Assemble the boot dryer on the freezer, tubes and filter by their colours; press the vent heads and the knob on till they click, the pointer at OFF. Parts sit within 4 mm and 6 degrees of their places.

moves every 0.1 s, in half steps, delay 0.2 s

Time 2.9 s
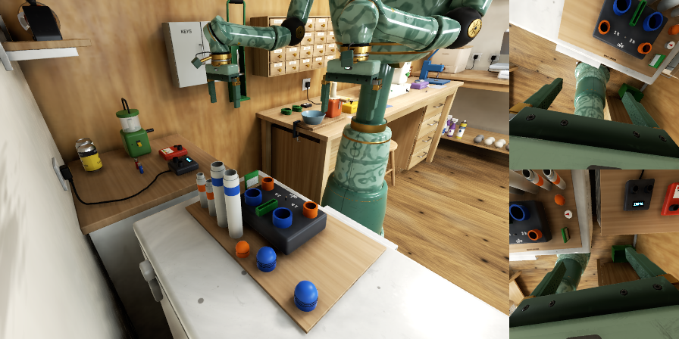C529 R472558467501600500427500568110e534504504 L555552407500600500427500568110e624505425

hold
L498498499
L489496498498504503500
L477492496497512510500e499496469
L466488491495518513500e502492445
L460486488494524515500e500486428
L460488486494528515500e500480414
L469494482495532513500e503470400
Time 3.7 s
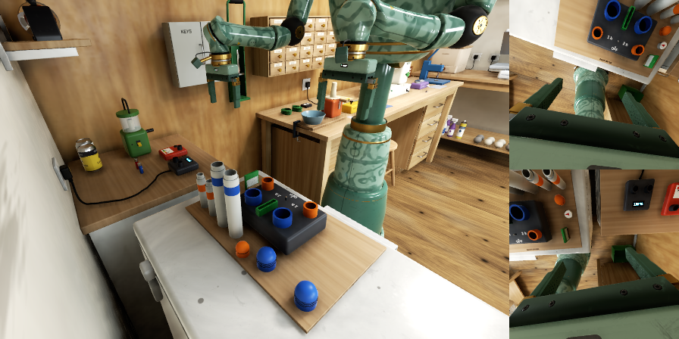C529 R472558467501600500427500568110e533503504 L550550406495600497432498573110e624504419

R502498501 L485502475496534511500e508458391
L505512461497532505500e514444385
L527522442497526501500e520434384
L551526421500518496500e528424386
L572526405502510492500e536416396
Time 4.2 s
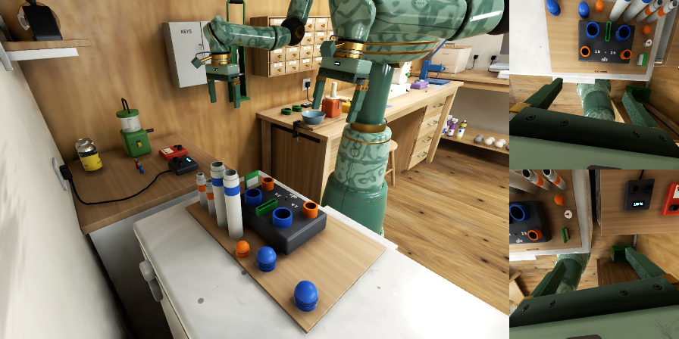C529 R472557467501600500427500568110e534503504 L544550401484599495453497588110e625494394

L585522392501500491500e540410408
L593516385501492491500e544412421
L597508387502486492500e547418437
L593500397503482495500e547426451
L581494411502482497500e544438465
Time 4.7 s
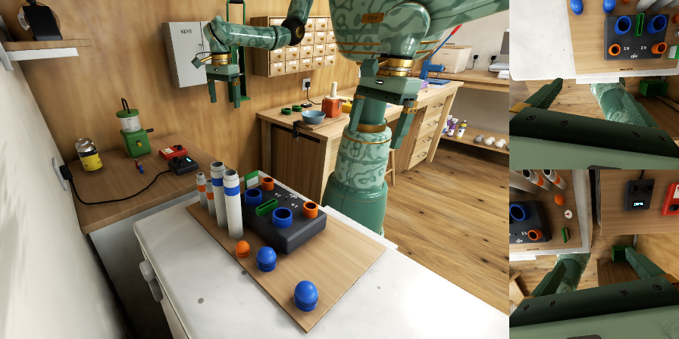C529 R472557467501600500427500568110e534504504 L563557375489599495462500592110e634473368

L565492429501484498500e535452476
L547494451500488500500e525466485
L528496472500492500500e514480492
hold
L503498499
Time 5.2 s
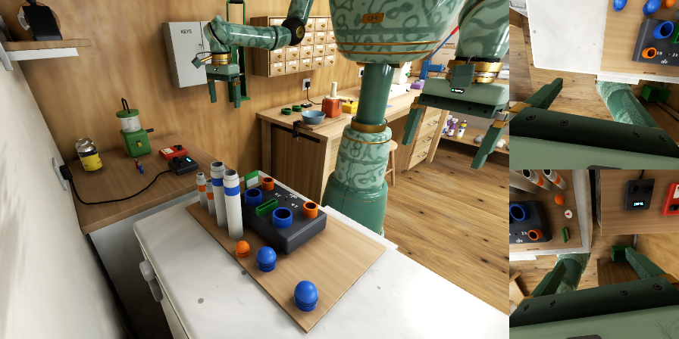C529 R472557467501600500427500568110e534504504 L582556353492600496449500586110e645458359

hold
hold
hold
R499498495
R494492483496498502500
R489482463494496506500e488496497
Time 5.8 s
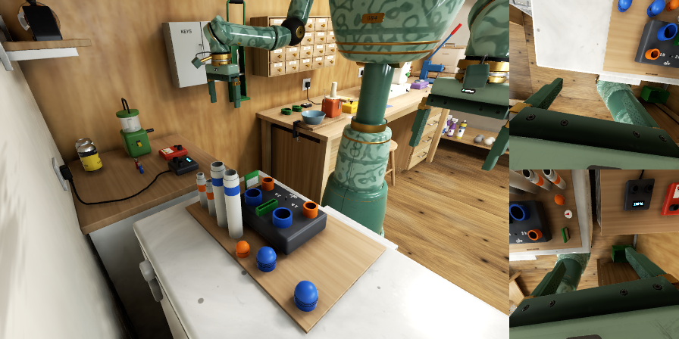C529 R472557467501600500427500568110e534504504 L584556352493600495447500585110e646457359

R487470444489494510500e479492497
R484462425488492512500e474488494
R485454412486488512500e468486491
R489448401482486515500e462482489
R497442391480486514500e460478488
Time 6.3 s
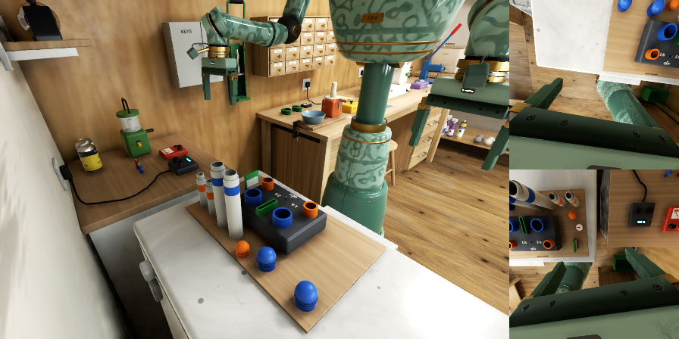C529 R469551453493599492423500564110e529502503 L584556352493600495447500585110e646457359

R508440388480484514500e456474488
R519442388481482512500e451470489
R530446394482480510500e450466491
R540454405483480509500e448464493
R548466419485482505500e447460495
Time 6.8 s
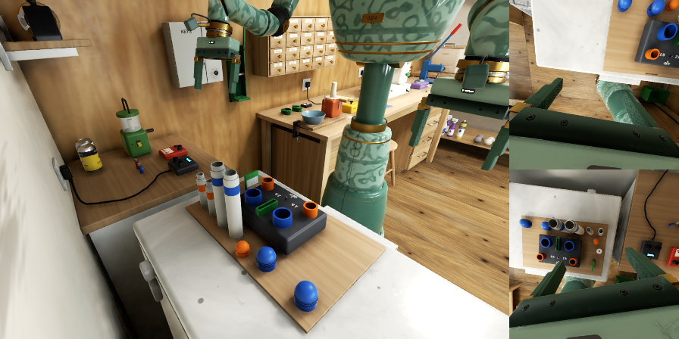C529 R470536424484595475415499552110e518495499 L584556352493600495447500585110e646457359

R554482436490484501500e448456497
R555498458496486500500e449454500
R551512481500488496500e449452505
R543526502504492493500e451452508
R532536521507496492500e456452511
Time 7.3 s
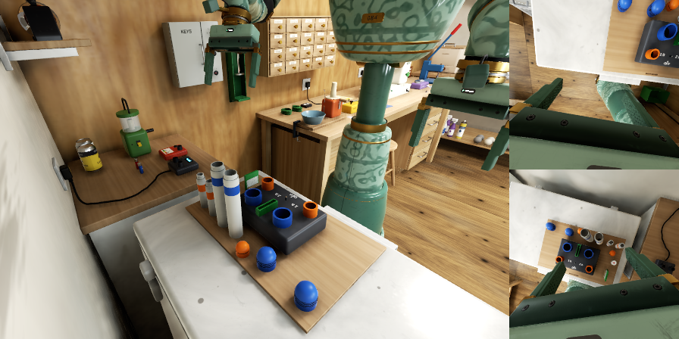C529 R483531407484592465408499539110e505485498 L584556352493600495447500585110e646457359

R521544540510500492500e460452513
R511548555512506491500e462450517
R502550568515510490500e467454517
R493546575515514490500e470456519
R486542580514516492500e474460520
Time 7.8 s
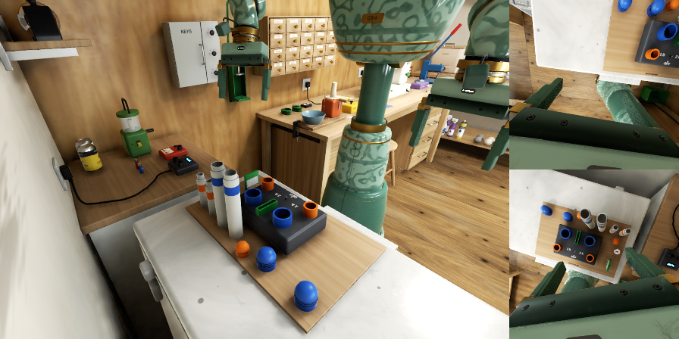C529 R489541414490595472408502539110e494472501 L584556352493600495447500585110e646457359

R483538580514516492500e477462519
R482534578513516494500e482468519
R482528570512518495500e485474517
R484520563511516497500e489476514
R486516552509512496500e491480511
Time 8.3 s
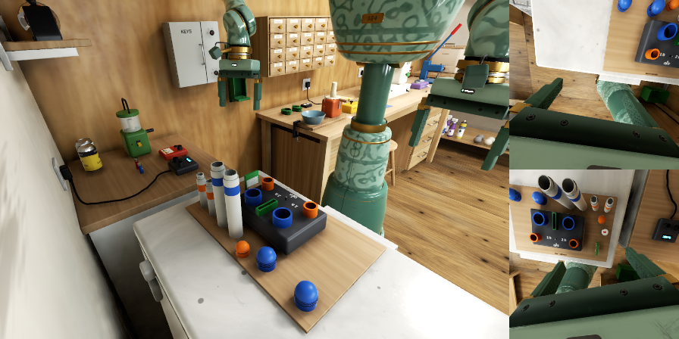C529 R485553437494599487416502554110e487462506 L584556352493600495447500585110e646457359

R489510538506510497500e493486508
R495506525e496492507
R497502512503504499500
hold
R500500500500500500500
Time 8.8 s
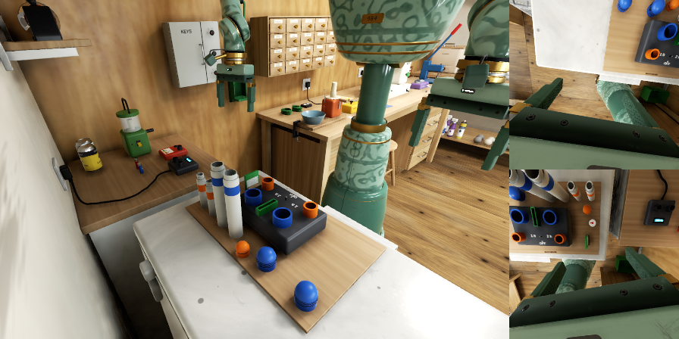C529 R482556447495600493421500561110e485457509 L584556352493600495447500585110e646457359

hold
R502498501
hold
Re497502501 L500498500e501502498
R500498500e495506504 Le505506496
Re494510506 L502498501e508510495
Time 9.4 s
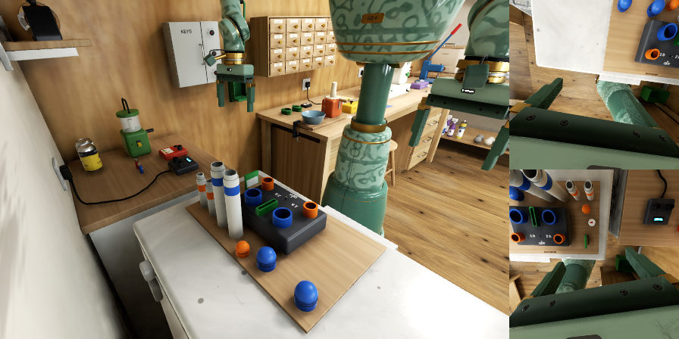C529 R482556447495600493421500562110e485457509 L584556352493600495447500585110e646457359

Re493510508 Le510510494
Re492514509 Le510514494
R502498501e493518512 Le511516493
Re493518512 Le511518493
Re493518512 Le513520494
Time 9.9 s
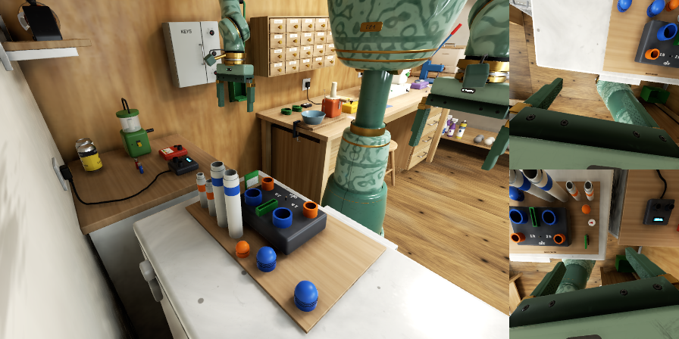C529 R482556447495600493421500562110e483460511 L584556352493600495447500585110e648460357

Re494520510 Le512520495
Re494520510 Le510518494
Re495518509 Le509518496
Re495518509 L501500503e509518496
R500500500e496516507 Le506516497
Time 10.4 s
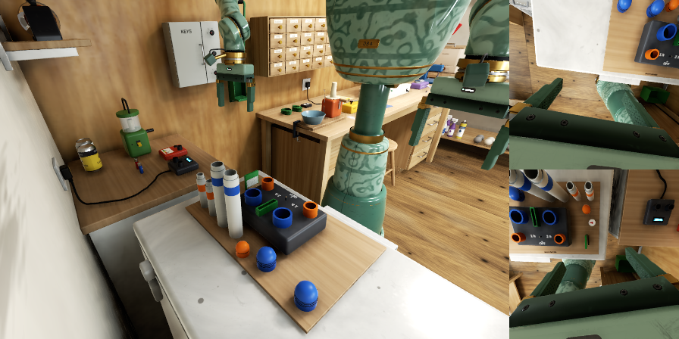C529 R482556447495600493421500562110e482465514 L584556352492600495447500585110e651465356

Re498514503
Re498508503 L500500500e503508499
R502502501 Le503504499
R502502501
hold
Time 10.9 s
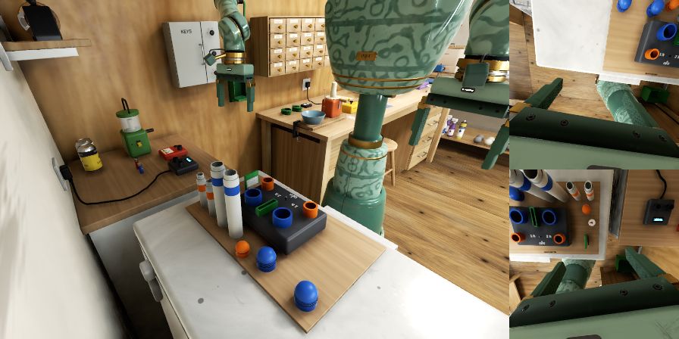C529 R481556447495600493421500562110e481469516 L584556352492600495447500585110e653468355

hold
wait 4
L502498501
Re499504502 Le503506499
R500498500
Re500508504 Le503508499
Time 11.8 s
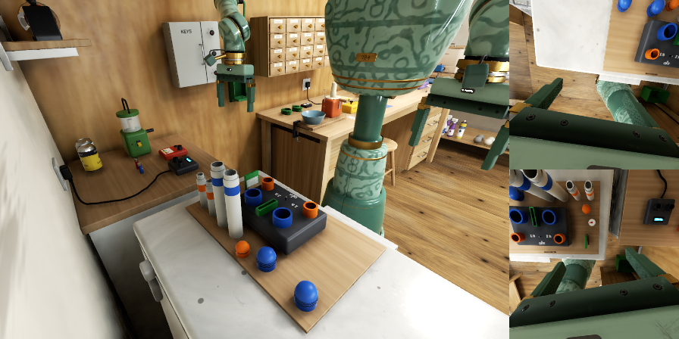C529 R482556447495600493421500562110e481469516 L584556352493600495447500585110e653469355

Re500508504 Le503508499
Re499510506 Le504510498
Re497510505 Le504510498
hold
Re499512506 Le505512499
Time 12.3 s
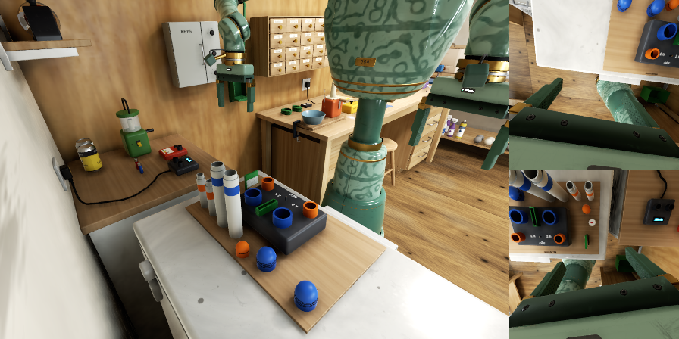C529 R482556447495600493421500562110e480471517 L584556352493600495447500585110e654471355

Re499514506 Le505516499
Re498518508 L501500503e507520500
R500496500e499516506 Le505516499
R502498501e499518506 Le505518499
Re499518506 Le505518499
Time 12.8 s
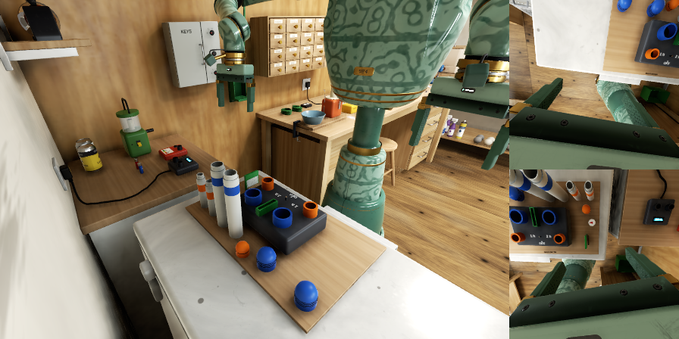C529 R481556447495600493421500562110e480474518 L584556352493600495447500585110e655474355

Re497516505 Le505518499
Re497520505 Le505520499
Re499524506 Le508524498
Re499522506 Le508522498
Re499524506 L502498501e505524499
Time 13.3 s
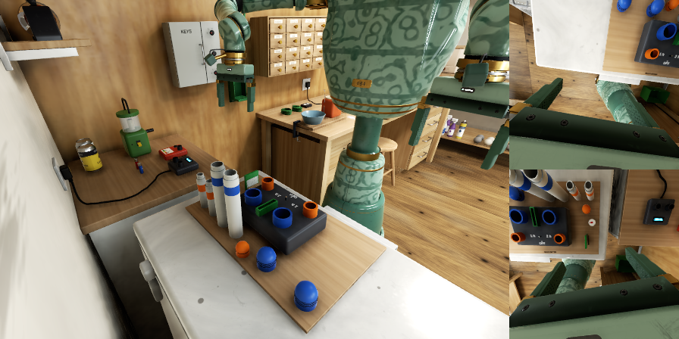C529 R482556447495600493421500562110e479479520 L584556352492600495447500585110e657479354

Re499522506 Le505522499
Re498522503 Le505522499
Re498524503 Le505524499
Re500526504 Le504528498
Re498522503 Le503524499
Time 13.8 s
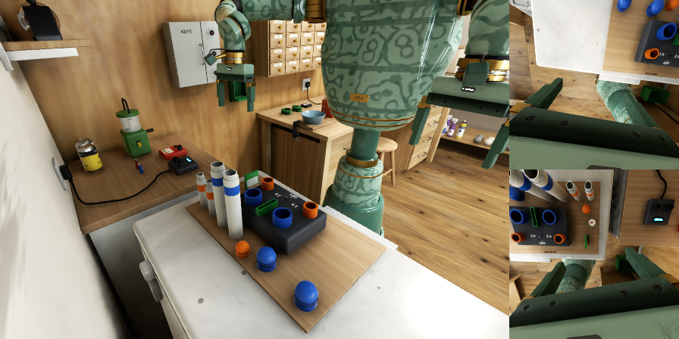C529 R482556447495600493421500562110e479485522 L584556352493600495447500585110e659485354

Re498520503 Le503518499
Re499520502 Le504520498
Re499522502 Le502522497
Re496522502 L502500501500502500500e502522497
Re500518500 Le501520498
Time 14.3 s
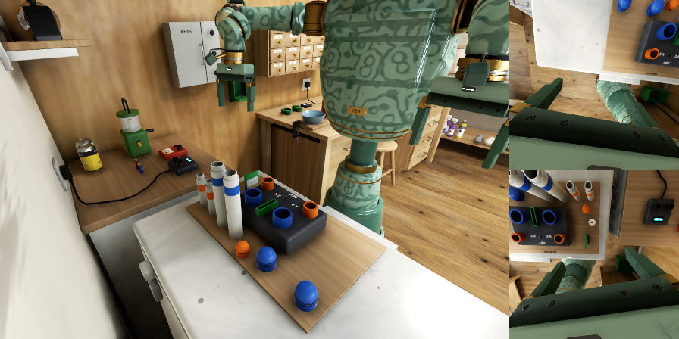C529 R482556447495600493421500562110e479491523 L584556352492600495447500585110e660491354

Re500516500 Le500516500
Re500514500 Le500514500
Re499518502 Le498518499
Re499522502 L500500500e498522499
Re499524502 Le499524497
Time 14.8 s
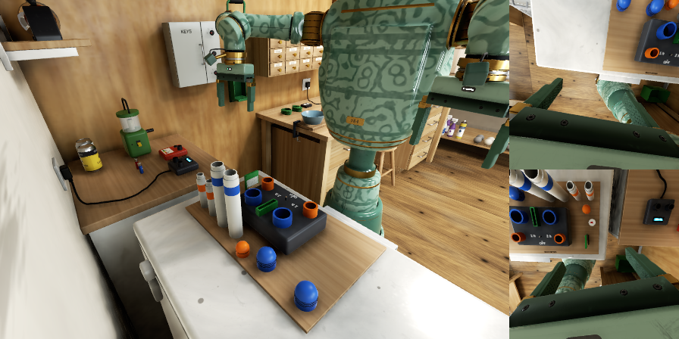C529 R482555447495600493421500562110e478496523 L584555352492600495447500585110e660496353

Re498522499 Le498522499
R502498501e498522499 L501498503e498522499
Re498526499 Le498526499
Re498528499 Le498526499
Re498528499 Le497526498
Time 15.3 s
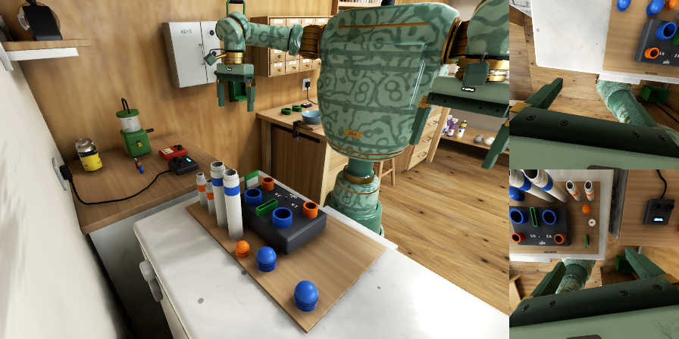C529 R482556447495600493421500562110e478502523 L584556352492600495447500585110e660502353

Re499526497 Le497528498
Re498526496 L502500501e497528498
Re498526496 Le497526498
Re498524496 Le495524497
Re498520496 Le494520499
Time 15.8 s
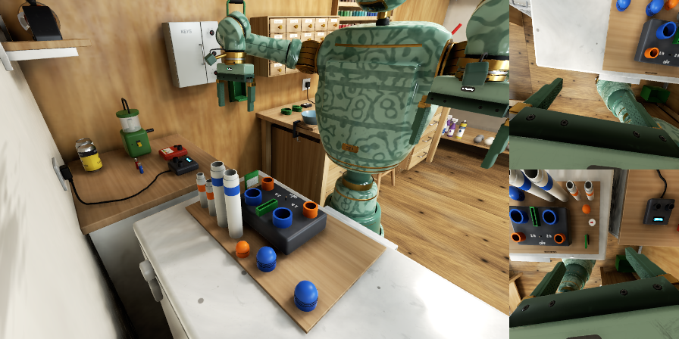C529 R482555447495600493421500562110e477509523 L584555352492600495447500585110e660510352

R502502501e499520497 Le496520500
Re499524495 Le494524499
Re499522495 Le495522497
Re499518495 Le495518497
Re500516496 L501500503e496516500
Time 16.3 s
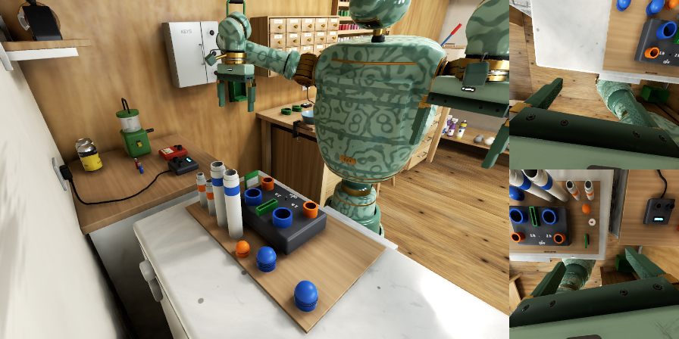C529 R482556447495600493421500562110e477515522 L584556352492600495447500585110e659516352

L501502503e496514500
Re499514497 Le497514498
R500500500e499512497 L500500500e497512498
Re499512497 Le497512498
Re499510497 Le498510499
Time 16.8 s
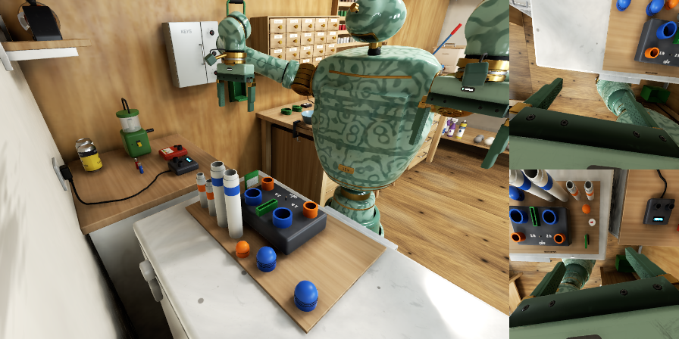C529 R482555447495600493421500562110e477519521 L583556352492600495447500585110e658520352

Re499510497 Le498508499
hold
Re501506498 Le498506499
L502502501
R500502500
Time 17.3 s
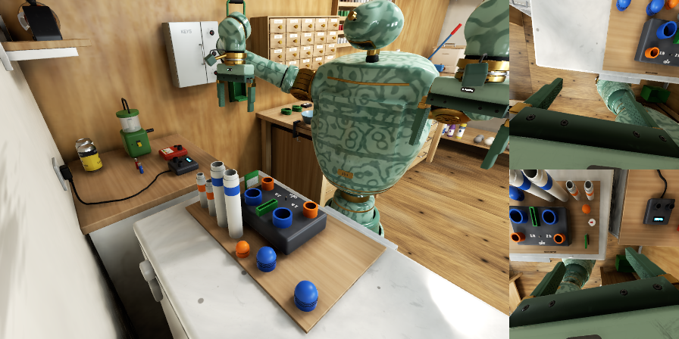C529 R482556447495600493421500562110e477522520 L584556352493600495447500585110e657522351

L500500500
hold
hold
L500500500
hold
